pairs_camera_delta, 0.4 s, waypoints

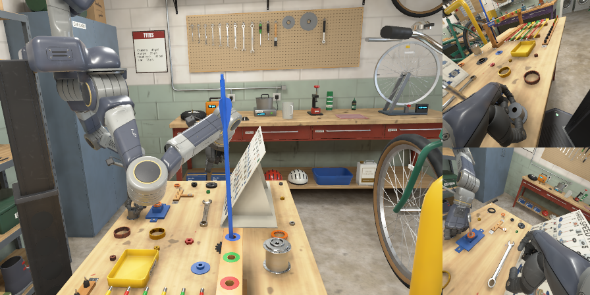R -49 77 1051, -23 94 25, -3 -26 97, 23, tips 16 21 107, 16 73 108, 6 44 74, -10 40 66, -22 39 60. L -327 243 1142, -22 98 4, -66 -17 73, 16, tips 17 -25 107, 18 -68 108, 6 -44 65, -10 -40 59, -21 -40 53. Base. Camera 1393, -3 -97 -26

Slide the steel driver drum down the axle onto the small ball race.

R: position x=+0 y=+0 z=+0 grip=+1 thumb thumb_x=+0 thumb_y=+0 thumb_z=+0 index index_x=+0 index_y=+0 index_z=+0 middle middle_x=+0 middle_y=+0 middle_z=+0 ring ring_x=+0 ring_y=+0 ring_z=+0 little little_x=+0 little_y=+0 little_z=+0 | L: position x=+0 y=-42 z=-5 rotation rx=+0.0 ry=-2.8 rz=-0.6 grip=-15 thumb thumb_x=+0 thumb_y=-6 thumb_z=-2 index index_x=+1 index_y=+7 index_z=-3 middle middle_x=+0 middle_y=-1 middle_z=-2 ring ring_x=-1 ring_y=-1 ring_z=-2 little little_x=+0 little_y=-1 little_z=-2 | base forward=+0 left=+0 turn_left=+0.0
